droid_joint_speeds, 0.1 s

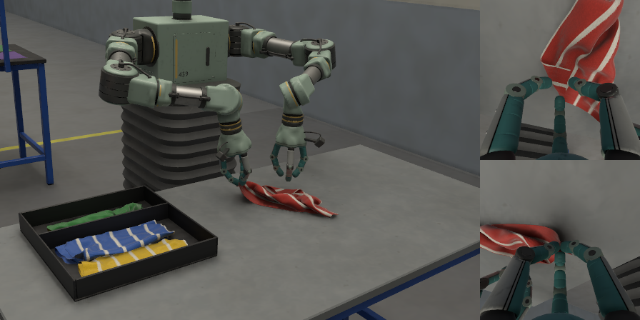R joints 85 33 -96 102 -119 83 43, 506 -101 62, 6 20 -98, -100 -2 -6, 3, tips 0 -9 146, 8 5 146, -9 5 147. L joints 91 13 -104 79 -113 91 -2, 550 40 67, 0 0 -100, 77 -64 0, 30, tips 0 24 147, 20 -11 147, -20 -12 147. Torso joints 395. Base. Camera 1668 -1005 655, -74 58 -34, 60 80 4

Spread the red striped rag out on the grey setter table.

[0.00, 0.00, 0.00, 0.00, 0.00, 0.00, 0.00, 0.79, 0.000, 0.000, 0.000, 0.000, 0.000, 0.000, 0.000, 0.000, 0.000, 0.00, 0.02, 0.00, 0.04, -0.01, -0.01, 0.02, 0.78, 0.000, 0.000, 0.000, 0.000, 0.000, 0.000, 0.000, 0.000, 0.000, 0.000, 0.000, 0.000, 0.00]
